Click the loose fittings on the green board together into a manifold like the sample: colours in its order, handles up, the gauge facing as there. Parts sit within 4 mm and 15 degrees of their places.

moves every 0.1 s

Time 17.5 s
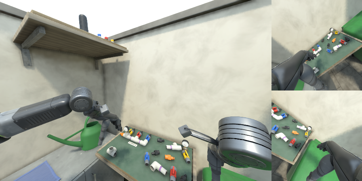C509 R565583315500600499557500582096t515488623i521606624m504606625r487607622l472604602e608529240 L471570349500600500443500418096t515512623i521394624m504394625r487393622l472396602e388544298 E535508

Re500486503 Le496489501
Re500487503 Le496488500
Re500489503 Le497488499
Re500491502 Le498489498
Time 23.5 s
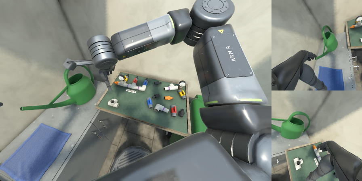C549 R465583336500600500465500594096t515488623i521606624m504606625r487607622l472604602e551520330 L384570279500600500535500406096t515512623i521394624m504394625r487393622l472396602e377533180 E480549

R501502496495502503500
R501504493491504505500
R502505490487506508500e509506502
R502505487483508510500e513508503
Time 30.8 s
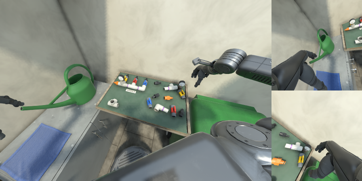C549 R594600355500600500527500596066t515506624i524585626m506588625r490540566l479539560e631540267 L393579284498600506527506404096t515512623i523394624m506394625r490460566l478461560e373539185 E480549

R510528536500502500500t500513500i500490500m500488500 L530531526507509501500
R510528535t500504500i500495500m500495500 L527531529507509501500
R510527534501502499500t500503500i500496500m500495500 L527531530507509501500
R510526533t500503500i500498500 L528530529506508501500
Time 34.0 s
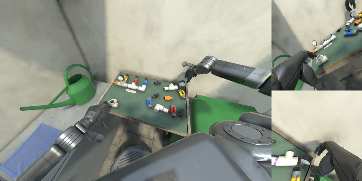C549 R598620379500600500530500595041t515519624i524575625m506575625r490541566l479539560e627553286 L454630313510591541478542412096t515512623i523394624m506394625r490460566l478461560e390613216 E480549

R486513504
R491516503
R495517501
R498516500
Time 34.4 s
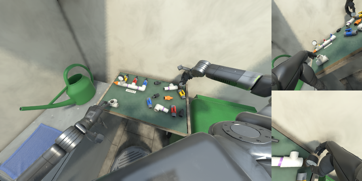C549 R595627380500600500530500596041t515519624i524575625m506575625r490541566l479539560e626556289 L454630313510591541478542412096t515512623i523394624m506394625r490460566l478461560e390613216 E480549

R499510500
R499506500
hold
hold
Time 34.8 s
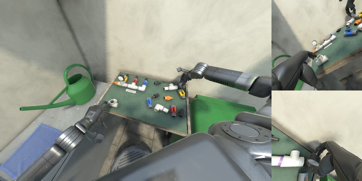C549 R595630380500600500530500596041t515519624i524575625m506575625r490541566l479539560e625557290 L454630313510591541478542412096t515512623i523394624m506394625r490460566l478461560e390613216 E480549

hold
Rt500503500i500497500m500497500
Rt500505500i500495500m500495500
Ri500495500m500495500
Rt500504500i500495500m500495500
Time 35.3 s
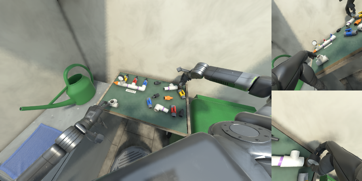C549 R595630380500600500530500596032t515523624i524570625m506570625r490541566l479539560e625557290 L454630313510591541478542412096t515512623i523394624m506394625r490460566l478461560e390613216 E480549

Rt500504500i500495500m500495500
Rt500504500i500495500m500495500
Rt500504500i500495500m500495500
Rt500504500i500495500m500495500
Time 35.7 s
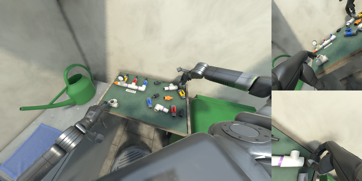C549 R595630380500600500530500596021t515527624i524564626m506564625r490541566l479539560e625557290 L454630313510591541478542412096t515512623i523394624m506394625r490460566l478461560e390613216 E480549

Rt500504500i500495500m500495500
Rt499500500i500499500m500499500
Rt501515495i499492497m500493496r500500499l500500499
Rt503530488i498485494m499486493r500500497l500500497
Rt505540480i497480491m499481490
Rt505538481r500500497l501500497
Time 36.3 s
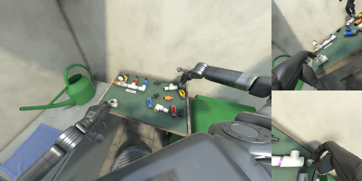C549 R595630380500600500530500595016t515530624i524561625m506561625r490541564l479539557e625557290 L454630313510591541478542412096t515512623i523394624m506394625r490460566l478461560e390613216 E480549

Rt505539481i496479491m499481490r500500497l501500497
R499497500
R499495500r500500497l500500498
R500492499
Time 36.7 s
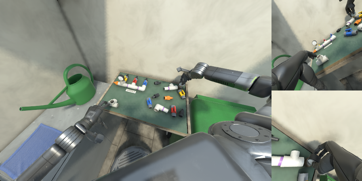C550 R595629380500600500529500596016t515530624i525561625m500561624r491540560l479539554e625557290 L454630313510591541478542412096t515512623i523394624m506394625r490460566l478461560e390613216 E480549

R500489499500500500500r499500497l500501498
R500488499
R500486499
Rt504539480m505481490r500501498l500501499
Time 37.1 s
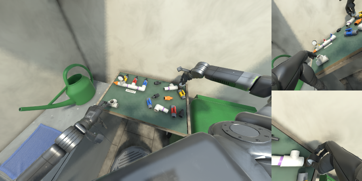C550 R595629379500600499529501596016t515530624i525561625m500560624r490540558l479540552e625557289 L453630313510591541478542412096t515512623i523394624m506394625r490460566l478461560e389613215 E480549

R499486499t505539480i495480492m505482491
L498499498
R499488500r500502499l500501499
hold
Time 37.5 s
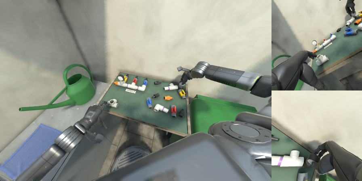C550 R595628379500600500529500596016t516530624i525561626m502561625r490542556l478541551e625557289 L453630313510591541478542412096t515512623i523394624m506394625r490460566l478461560e389613215 E480549

hold
hold
R499489499
hold
R499488499
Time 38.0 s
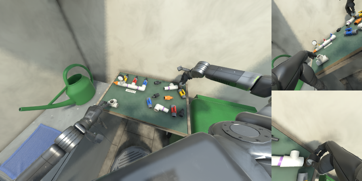C550 R595627380500600501529499596016t516530624i525561626m503561625r490543556l478542551e625556289 L453630313510591541478542412096t515512623i523394624m506394625r490460566l478461560e389613215 E480549

hold
hold
hold
hold
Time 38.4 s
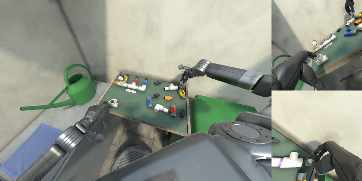C549 R596625380500600501530499596016t516530624i525561626m503561625r490543556l478542551e626556289 L454630314510591541478542412096t515512623i523394624m506394625r490460566l478461560e390613216 E480549

hold
hold
hold
hold
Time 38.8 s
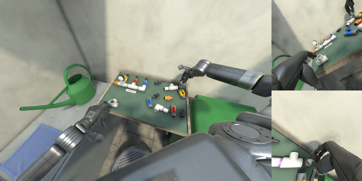C549 R596625380500600500530500596016t516531624i525561626m503561625r490543556l478542551e626556289 L454630313510591541478542412096t515512623i523394624m506394625r490460566l478461560e390613216 E480549

hold
R499499499 L500500500
R499495499t502533485i496482493m503484492 L500503500
R498489499t502529488i497484494m503486493 L499508500
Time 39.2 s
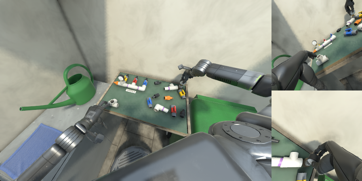C550 R596625380500600500529500596016t516530624i524561626m504561625r490543556l478542551e626556289 L454630313510591541478542412096t515512623i523394624m506394625r490460566l478461560e390613216 E480549

R494481498t501527490i497486495m502487494 L499514501
R488475496t501525491i497487495m500488494 L500520501
R476477493t501523492i497488496m499488495 L500523501
R464483490t501523492i498489496m499489495 L500524502
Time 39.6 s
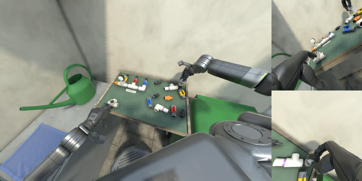C549 R591617378500600500530500596017t516530624i524561626m506561625r490543556l478542551e626555289 L454638314510591541478542412096t515512623i523394624m506394625r490460566l478461560e392615213 E480549

R453489487t501522492 L501524503
R449493485t501521493i498490496m500490496 L501521504
R448495484 L501515506500499500500
R448496484 L501508507
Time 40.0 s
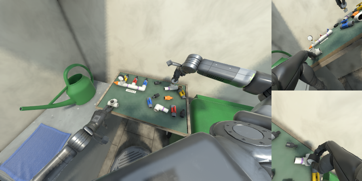C549 R571614372500600500530500596017t516530624i525561625m506561625r490543556l478542551e623559295 L455647316510591541479542412096t515512623i523394624m506394625r490460566l478461560e396618212 E480549

R448496485e481515527 L501503507
R447496485i498490497m500490496 L501500505
R447496484t501520494i498491497 L500499503
R447497483
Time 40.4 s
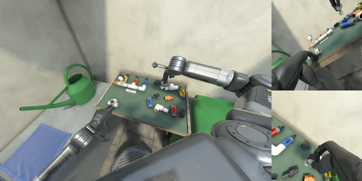C550 R550612366500600500530500596017t516530624i525561625m506561625r490543556l478542551e614566306 L456647318510591541479542412096t515512623i523394624m506394625r490460566l478461560e397619214 E480549

R448497484 L499500500
R448497484
R448498484
R448498484e454513528
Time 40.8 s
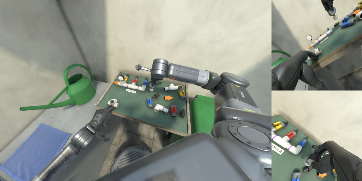C550 R529612359500600500530500596017t516530624i525561625m506561625r490543556l478542551e598575319 L456648318510591541479542412096t515512623i523394624m506394625r490460566l478461560e398619214 E480549

R448498484e453504527
R448497484e452491527
R448498483e451484525
R449498483t502520493e450478522
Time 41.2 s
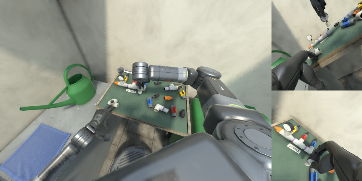C550 R508611353500600500530500596017t516530624i525561625m506561625r490543556l478542551e578573330 L456648318510591541479542412096t515512623i523394624m506394625r490460566l478461560e398619214 E480549

R449498483e449473519
R448497484e446471515
R449497484e445470510
R449497483e446469505
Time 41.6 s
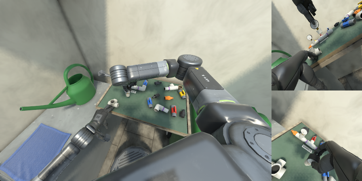C550 R486611346500600500530500596017t517530624i525562625m506561625r490543556l478542551e556561336 L456648318510591541479542412096t515512623i523394624m506394625r490460566l478461560e398619214 E480549

R450498483e446467500
R451498484e445466494 Le499500500
R458502486e453476492
R468504489e465491492
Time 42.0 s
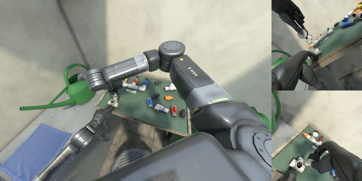C549 R467611340501600500530500595017t517530624i525562625m506561625r490543556l478542551e534549335 L456648318510591541479542412096t515512623i523394624m506394625r490460566l478461560e398619214 E480549

R481508493
R493508497i499491497m499490495
hold
R501501499
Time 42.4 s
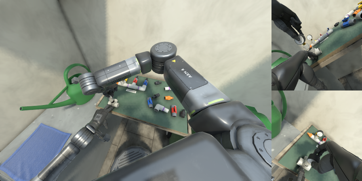C550 R461614338500600500530500596017t517530624i525562625m505561625r490543556l478542551e529550333 L456648318510591541479542412096t515512623i523394624m506394625r490460566l478461560e398619214 E480549

hold
Rt502520494i498492498m500491496
hold
hold
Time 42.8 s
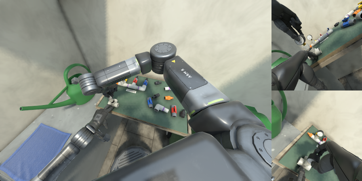C549 R461614338500600500530500596017t518530624i526563626m505561625r490543556l478542551e528550333 L456648318510591541479542412096t515512623i523394624m506394625r490460566l478461560e398619214 E480549

R502498500
R503498500 L503498499
hold
R503499499
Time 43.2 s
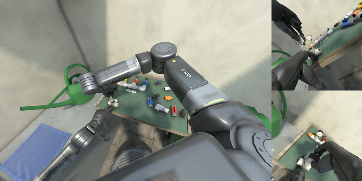C550 R462614338500600500529500596017t519530624i526563626m505561625r490543556l478542551e529550333 L456647318510591541479542412096t515512623i523394624m506394625r490460566l478461560e399619214 E480549

hold
hold
Rt500519493
R501499500500499500500
R501500501500497500500
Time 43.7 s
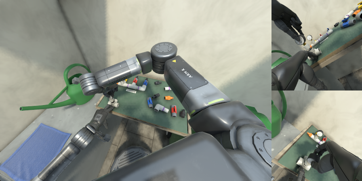C550 R462614338500600500529500596017t519530624i526563626m505561625r490543556l478542551e529550333 L456647318510591541479542412096t515512623i523394624m506394625r490460566l478461560e399619214 E480549

R502501501500495500500
R503503501500495500500
R502504501500496500500
R502505500
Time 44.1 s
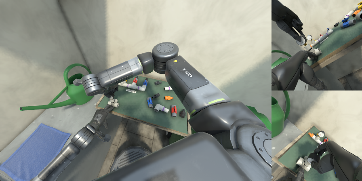C550 R462616339501600500523500597017t519530624i525563626m505561625r490543556l478542551e531551334 L456647318510591541479542412096t515512623i523394624m506394625r490460566l478461560e398619214 E480549

R501504499
R501505499
R501505499
R501505500t499519494i498490497
